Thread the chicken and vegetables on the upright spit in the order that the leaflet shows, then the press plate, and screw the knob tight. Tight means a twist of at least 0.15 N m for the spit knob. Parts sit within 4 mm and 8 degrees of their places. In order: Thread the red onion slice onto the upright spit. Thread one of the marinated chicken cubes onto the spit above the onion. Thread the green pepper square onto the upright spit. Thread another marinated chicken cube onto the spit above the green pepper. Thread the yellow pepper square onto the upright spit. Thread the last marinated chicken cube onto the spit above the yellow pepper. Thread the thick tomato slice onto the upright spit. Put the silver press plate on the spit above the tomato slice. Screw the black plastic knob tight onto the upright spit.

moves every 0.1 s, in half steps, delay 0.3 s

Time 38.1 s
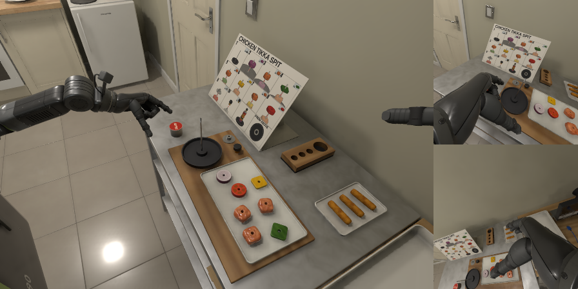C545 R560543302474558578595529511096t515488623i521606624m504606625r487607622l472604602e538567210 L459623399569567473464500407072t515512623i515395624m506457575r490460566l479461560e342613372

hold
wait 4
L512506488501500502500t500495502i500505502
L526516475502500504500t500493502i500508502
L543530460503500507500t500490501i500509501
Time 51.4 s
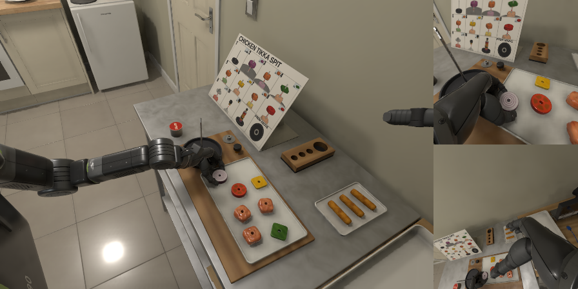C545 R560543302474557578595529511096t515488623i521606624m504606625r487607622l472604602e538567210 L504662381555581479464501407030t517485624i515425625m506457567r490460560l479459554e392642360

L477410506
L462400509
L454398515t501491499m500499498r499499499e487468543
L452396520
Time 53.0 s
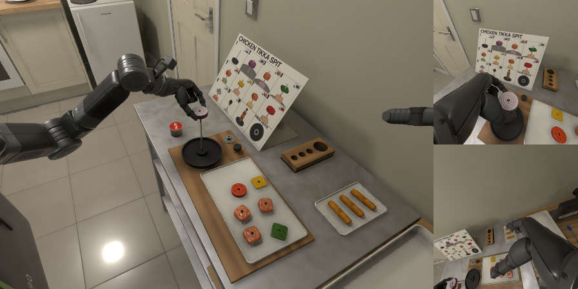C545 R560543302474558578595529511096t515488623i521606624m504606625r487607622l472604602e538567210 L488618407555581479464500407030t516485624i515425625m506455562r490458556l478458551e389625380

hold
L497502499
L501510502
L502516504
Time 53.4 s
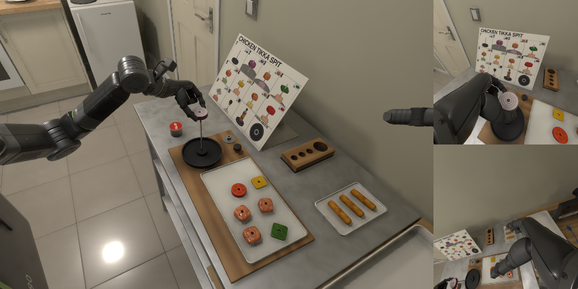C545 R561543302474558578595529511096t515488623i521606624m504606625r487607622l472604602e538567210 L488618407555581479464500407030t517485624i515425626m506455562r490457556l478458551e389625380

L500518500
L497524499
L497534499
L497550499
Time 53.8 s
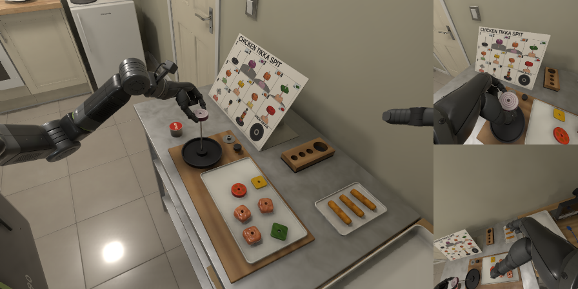C545 R561543302474558578595529511096t515488623i521606624m504606625r487607622l472604602e538567210 L489621408555581479464500407030t517485624i515425626m506455562r490457556l478458551e388626379

L497572499
L497588499t499491499e474526472
L497594499e476524472
L497590499e480524472
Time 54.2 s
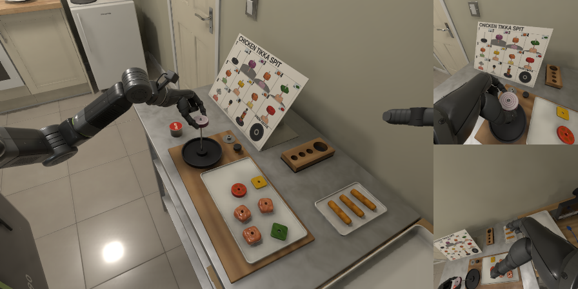C545 R561543302474558578595529511096t515488623i521606624m504606625r487607622l472604602e538567210 L489630408555581479464500407030t517485624i515425626m506455562r490457556l478458551e385630375

L497576499
L497556499
L499538498
L499522498t500495500i500504500
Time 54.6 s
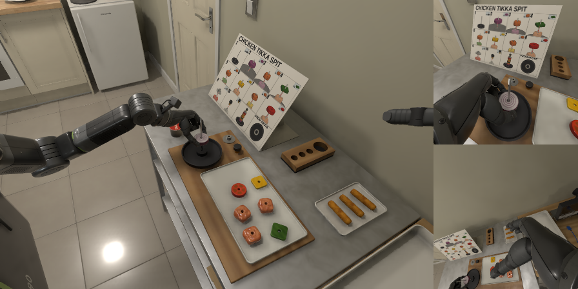C545 R561543302474558578595529511096t515488623i521606624m504606625r487607622l472604602e538567210 L488651408555581479464500407030t516485624i515425626m506455562r490457556l478458551e381635370

L497508499t501500500i500501500
Lt500501500i500499500
Lt500502500i500499500
R497498499 Lt500502500i500498500
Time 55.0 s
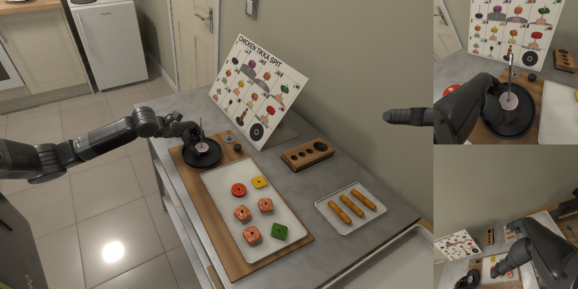C545 R561543302474558578595529511096t515488623i521606624m504606625r487607622l472604602e538567210 L489657407555581479464500407031t516485624i514424626m506455562r490457556l478458551e380636368

Lt500503500i500497500
Lt499508500i500491500m500501504r500501502l500502502
Lt499505500m500502507r500502506l500501503
Lm500501508r500501505l501502506
Li501498500m500501507r500501503l500501503
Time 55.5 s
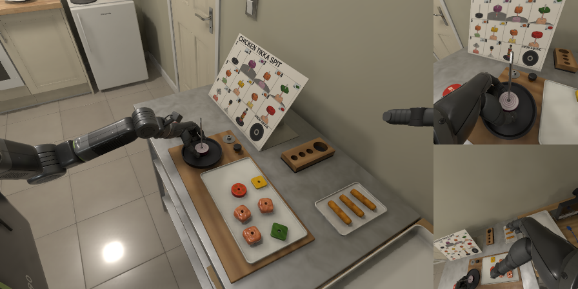C545 R561543302474558578595529511096t515488623i521606624m504606625r487607622l472604602e538567210 L488657407555581479464500407038t516490625i514419626m506455563r490457557l478458551e380636368

Lm500500505r500500502
Lr500500502l500500502
Lr500500502
Lm500500501r500500502
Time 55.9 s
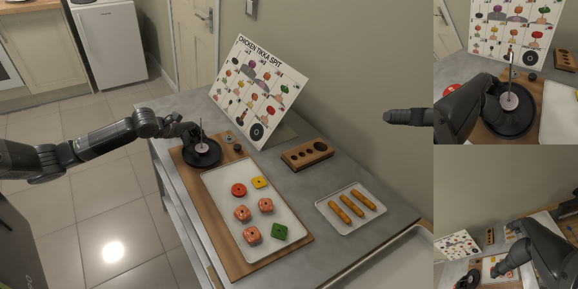C545 R561543302474558578595529511096t515488623i521606624m504606625r487607622l472604602e538567210 L488657407555581479464500407043t515493624i515413626m506457572r490459562l478460556e380636368

Lr500500502l500500502
L492494502
L477488508l501500501
L460480503499502498500i500499500r500501501l501501501
L443470487498504496500t500495500i500503500m500500499r500501500l501501499
L451472457497504495500t500499500i500500499m500499500r500501501l500501500
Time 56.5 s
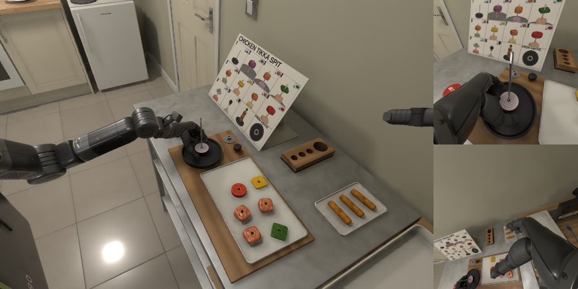C545 R561543302474558578595529511096t515488623i521606624m504606625r487607622l472604602e538567210 L487656408555581479464500407043t515493625i515413626m506457574r490459565l478460559e379636368

L479480426497506493500t500498500i500503500
L512488408494510492500t500498500
L536490406493510490500t500493500i500506500m500500498r500499498l500499499
L551492410493510490500t499500500i500501500m500501500r500499500l500499500
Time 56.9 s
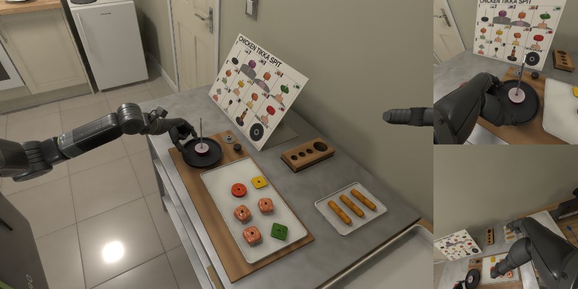C545 R560543302474558578595529511096t515488623i521606624m504606625r487607622l472604602e538567210 L478652402557579477462500407040t515491625i515415625m506456574r490460566l479461559e368635366

L561492417495510489500t500496500i500505500m500501499r500500499l501500499
L564490420495510489500t500503500i500498500m500500501r500500501l501500501e550524475
L563490422495510489500
L564490424495510489500l500500501
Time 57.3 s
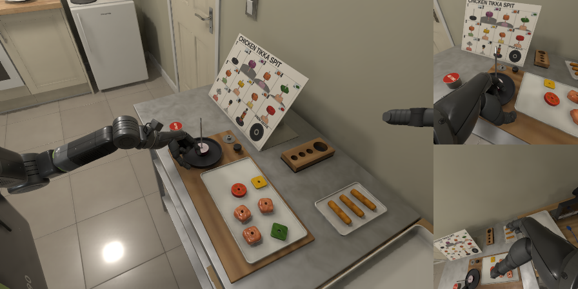C545 R561543302474558578595529511096t515488623i521606624m504606625r487607622l472604602e538567210 L487650383560574469456499410035t515487625i515418626m506457573r490460565l478461559e375641359

L564492424495510489500t500501500i500499500
L562492425493508490500
L557492429493508490500
L546496443496508491500
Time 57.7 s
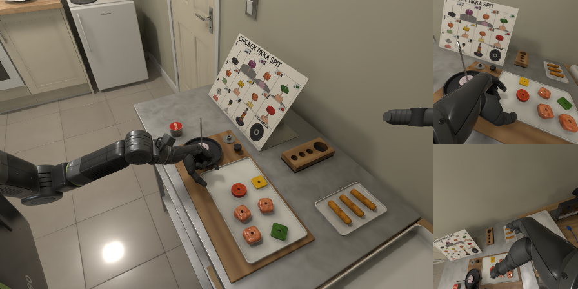C545 R561543302474558578595529511096t515488623i521606624m504606625r487607622l472604602e538567210 L501648366563568462449500414038t515489625i515417626m506456574r490460566l479461560e386646352

L529502462
L513506481498502496500
L504502494
hold
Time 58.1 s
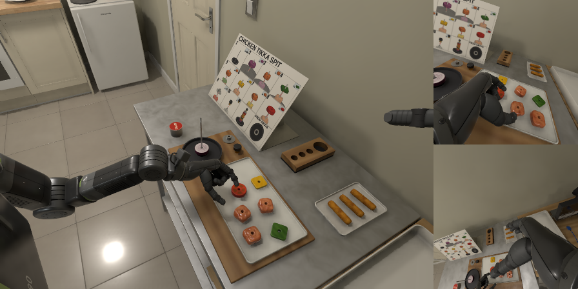C545 R561543302474557578595529511096t515488623i521606624m504606625r487607622l472604602e538567210 L513647352565562456444500417038t515489625i515417626m506456574r490460566l479461560e395648346

hold
hold
hold
hold
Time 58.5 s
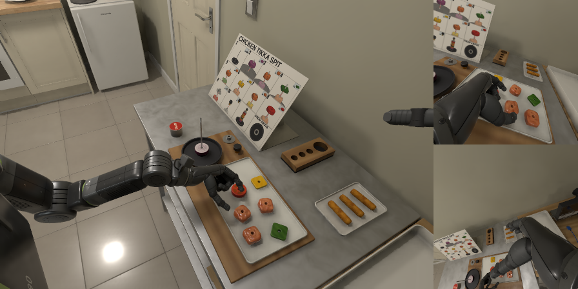C545 R561543302474557578595529511096t515488623i521606624m504606625r487607622l472604602e538567210 L514648350565561456444500417038t515489625i515417626m506456574r490460566l479461560e395649345

L497498503
hold
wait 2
L508512494
L518528487e510502493
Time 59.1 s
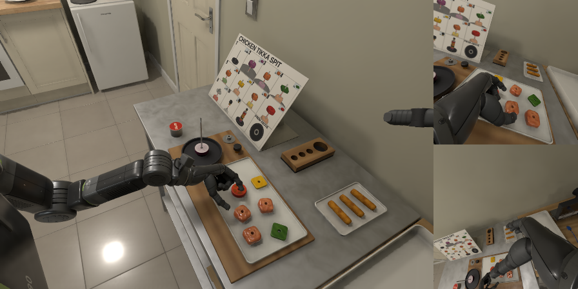C545 R561543302474557578595529511096t515488623i521606624m504606625r487607622l472604602e538567210 L514648351565561456444500417038t515489625i515417626m506456574r490460566l479461560e395649345

L525542482e511498504
L526550484e511498504
L515544491e507500497
L506530493500500500500
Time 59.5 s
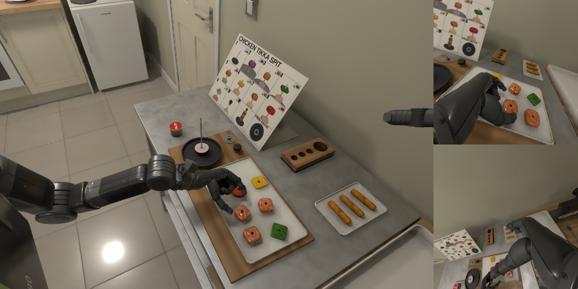C545 R561543302474557578595529511096t515488623i521606624m504606625r487607622l472604602e538567210 L518653348565561456444500417038t515489625i515417626m506456574r490460566l479461560e397649345

L499512498
hold
hold
Lt500495500i500505500
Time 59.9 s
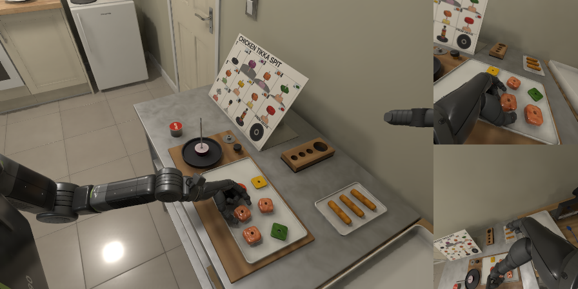C545 R561543302474558578595529511096t515488623i521606624m504606625r487607622l472604602e538567210 L520660347565562456444500417038t515489625i515417626m506456574r490460566l479461560e398649344

Lt500489500i500511500
Lt500489500i500511500
Lt500489500i500512500
Lt500500499i500503499
Lt501496499i501507499m500500499r500500499l500500499
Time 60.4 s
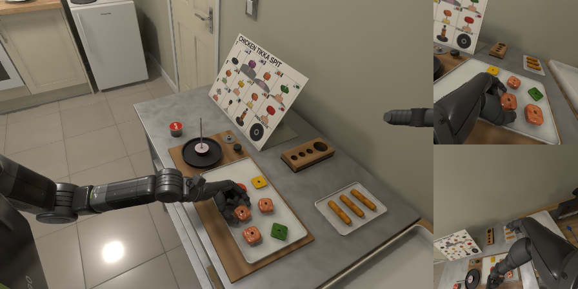C545 R561543302474557578595529511096t515488623i521606624m504606625r487607622l472604602e538567210 L520660347565562456444500417028t515483625i515424626m506456574r490460566l479461560e398649344

Lt501491498i502511498m500500497r500500497l501500497
Lt501488498i501510498
Lt501486498i501512498m500500497r500500497l501499497
Lm500500497r500500497l501500497
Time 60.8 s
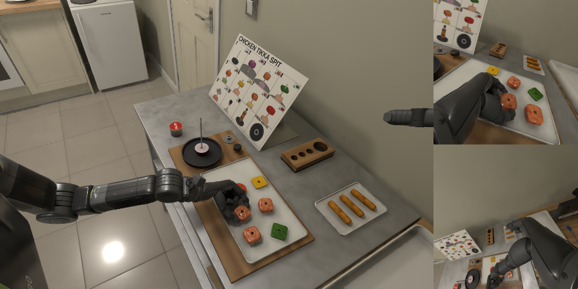C545 R561543302474557578595529511096t515488623i521606624m504606625r487607622l472604602e538567210 L520660347565562456444500417026t515483624i516427626m506456573r490460565l479461559e398649344

Lm500500497
Lt500487498m500500497r500500497l500500498
hold
L498490501m500500497r500499497l500500498
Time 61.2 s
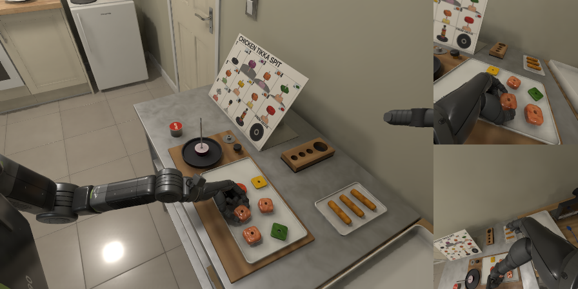C545 R561543302474557578595529511096t515488623i521606624m504606625r487607622l472604602e538567210 L520660347565562456444500417025t515482624i515427626m506456569r490460562l479461555e398649344

L496472502
L492446510m500500497r500499498l500499498
L484426527
L475416547m500499498r499499498
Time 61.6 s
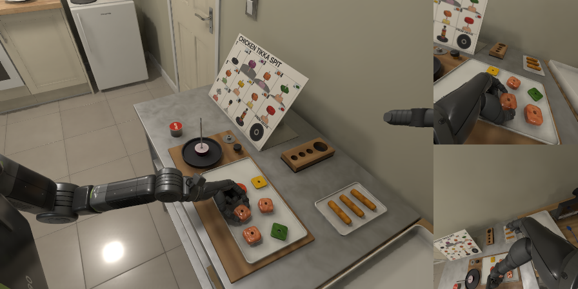C545 R561543302474557578595529511096t515488623i521606624m504606625r487607622l472604602e538567210 L520658347565562456444500417025t515481624i515427626m506456565r490459558l479461553e398649344

L465418563500502500500
L461424573r500499499l500499499e482466575
L458426577500502500500
L459428574
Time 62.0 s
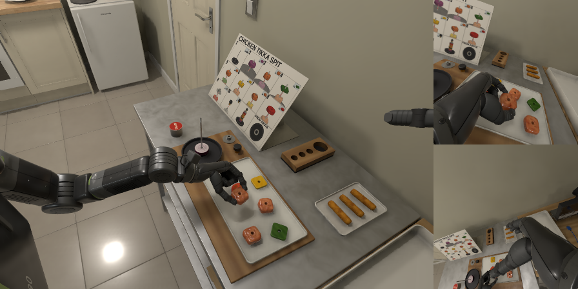C545 R561543302474557578595529511096t515488623i521606624m504606625r487607622l472604602e538567210 L516642356565562456444500417026t515481624i515427626m506455563r490458556l479459551e397645353

L459426574500502500500
L458428575
L458430577500502500500
L457436579
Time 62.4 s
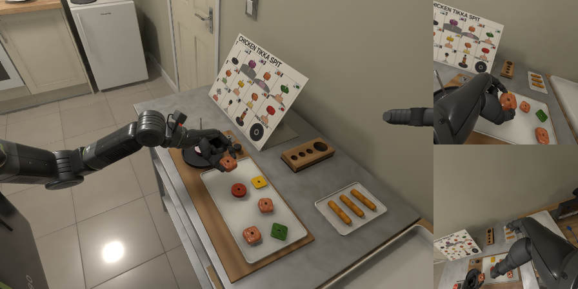C545 R561543302474557578595529511096t515488623i521606624m504606625r487607622l472604602e538567210 L507627372565562455443500418026t515481624i515427626m506455563r490458556l478459551e393637368

L454442585500502500500
L452464586
L451490589499502498500
L457510578
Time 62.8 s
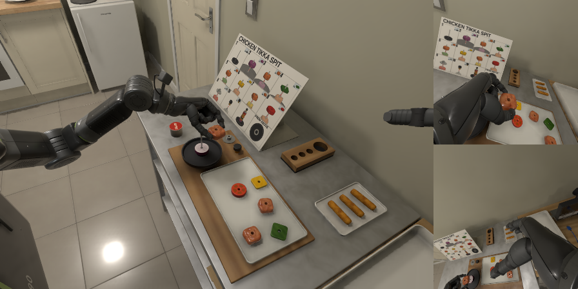C545 R561543302474557578595529511096t515488623i521606624m504606625r487607622l472604602e538567210 L499614389564562454442500419025t515481624i515427626m506455563r490458556l478459551e388627378

L465516563
L477516540
L489514518
L495510504
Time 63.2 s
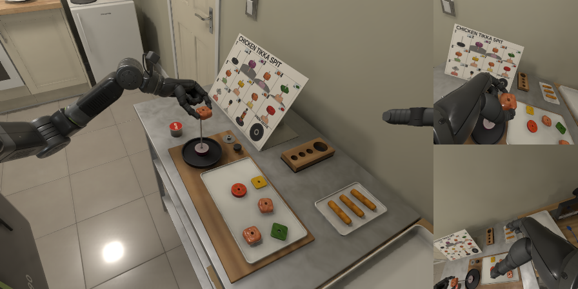C545 R560543302474558578595529511096t515488623i521606624m504606625r487607622l472604602e538567210 L490614405564561453441500419025t515481624i515427626m506455563r490458556l478459551e380623382

hold
hold
L498498496t502488498r499499500
hold
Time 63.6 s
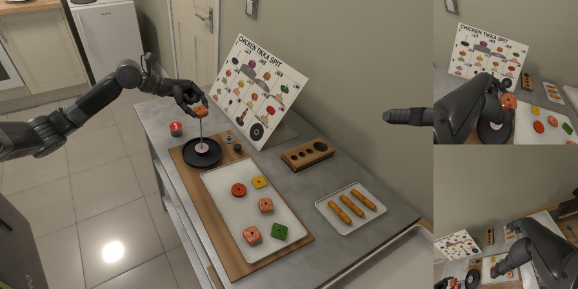C545 R561543302474558578595529511096t515488623i521606624m504606625r487607622l472604602e538567210 L489617408564561453441500419025t515481624i515427626m506455563r490458556l478459551e379623381

L499502498
L499508498
L499514498
L499516498
L499522498
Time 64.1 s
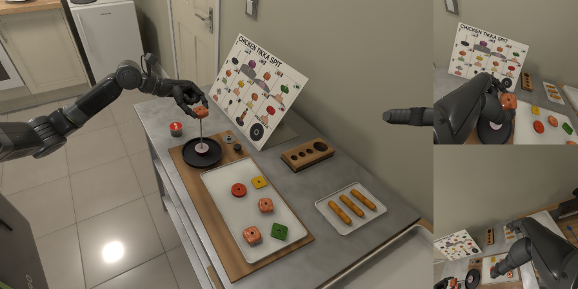C545 R561543302474558578595529511096t515488623i521606624m504606625r487607622l472604602e538567210 L489618408564561453441500419026t516481624i515427626m506455563r490457556l478458551e379624381

L497528499
L497544499
L497564499
L497580499
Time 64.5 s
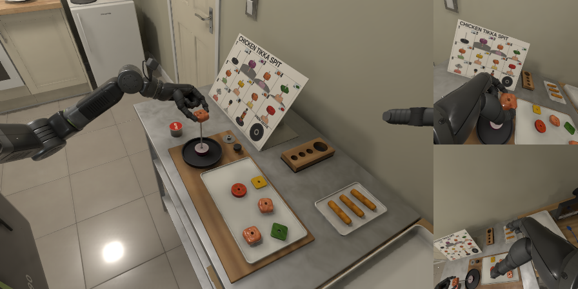C545 R561543302474558578595529511096t515488623i521606624m504606625r487607622l472604602e538567210 L489622408564561453441500419026t516481624i515427626m506455563r490457556l478458551e378625379

L497586499
L499582498
L499570498
L497552499
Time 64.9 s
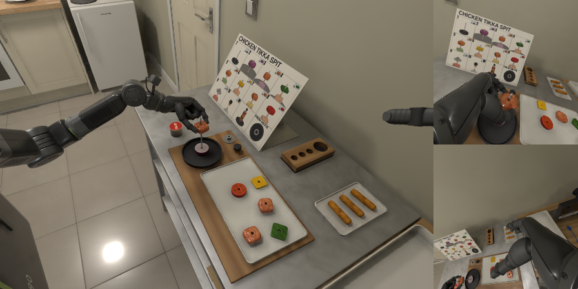C545 R561543302474558578595529511096t515488623i521606624m504606625r487607622l472604602e538567210 L489639408564561453441500419025t516481624i515427626m506455563r490457556l478458551e376630374

L497536499
L497520499t500494499i500506499
Lt500501500i500501500
Li500499500
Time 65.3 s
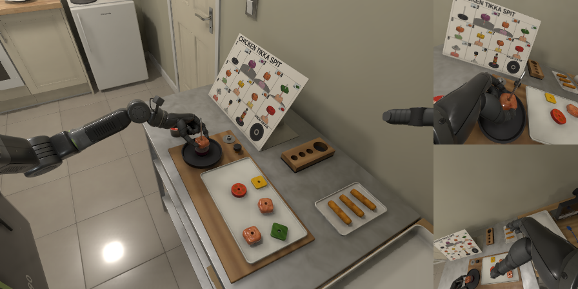C545 R561543302474558578595529511096t515488623i521606624m504606625r487607622l472604602e538567210 L489651408564561453441500419025t516481624i515427626m506455563r490457556l478458551e376634371

Lt500501500i500498500
Lt500501500i500498500
Lt500503500i500497500
Lt500507500i500492500m500501504r500502503l500501503
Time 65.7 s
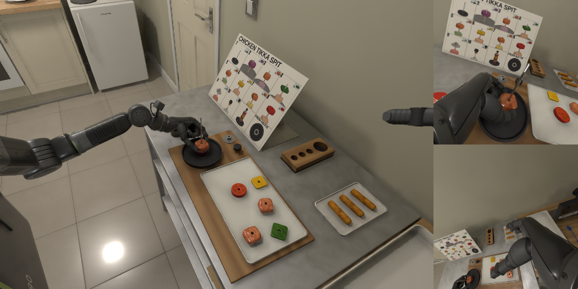C545 R561543302474558578595529511096t515488623i521606624m504606625r487607622l472604602e538567210 L489652408564561454441500419028t516483625i515426626m506455563r490457556l478458551e376634370

Lt500506500m500500506r500503504
Lt500503500m500500506r500502506l501502506
Lm500500506r500501505l501501504
Lm500501505l500500502
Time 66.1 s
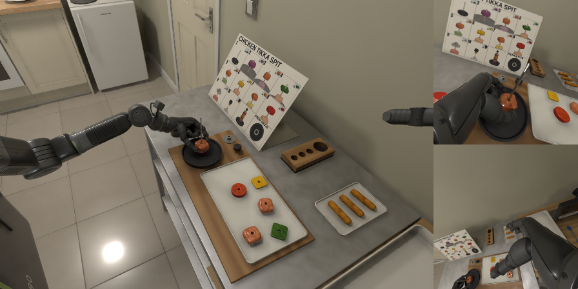C545 R561543302474558578595529511096t515488623i521606624m504606625r487607622l472604602e538567210 L489652408564561453441500419035t516488625i515420626m506456565r490458558l478459552e376634370

Lm500501504r500500502l500500502
Lt499500500r500500502l501501502
Lm500500501l501501503
Lr500500502
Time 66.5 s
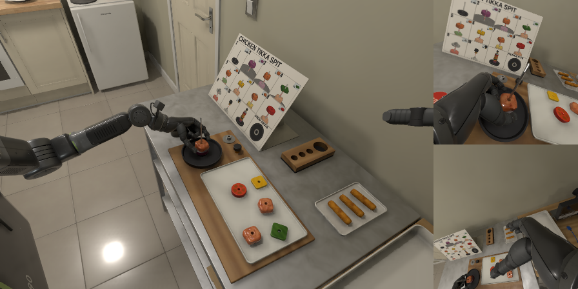C545 R561543302474558578595529511096t515488623i521606624m504606625r487607622l472604602e538567210 L489652408564561453441500419038t516489625i515417626m506457573r490460564l478460557e376634370

hold
hold
L499498498
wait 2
L485490509
L467480515
L450464501501498502500
L445452472
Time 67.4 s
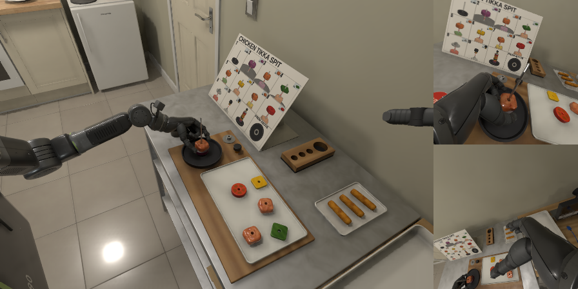C545 R561543302474558578595529511096t515488623i521606624m504606625r487607622l472604602e538567210 L489652408564561453441500419038t515490625i515417626m506457574r490460566l479461560e376633370

L459452435501496502500t500495500i500504500r500500499l500500499
L480460405501494502500t500499500i500501500r501500500l500499500
L509472392502494504500t500496500i500504500r500500499
L533482394502494504500t500502500i500498500r500500501
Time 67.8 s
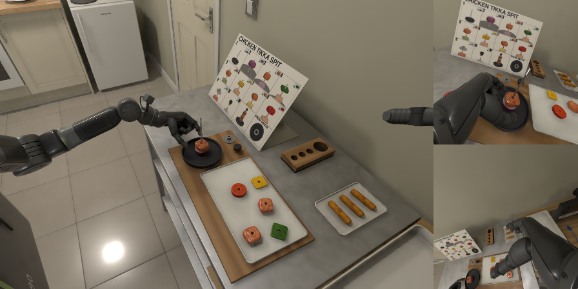C545 R560543302474558577595529511096t515488623i521606624m504606625r487607622l472604602e538567210 L478643403564562455443500418037t515489625i515418626m506457574r490460566l479461560e364631370

L554492402502492504500
L570500413502492504500
L579508419502492504500l500501500
L584510424502492504500r500500499
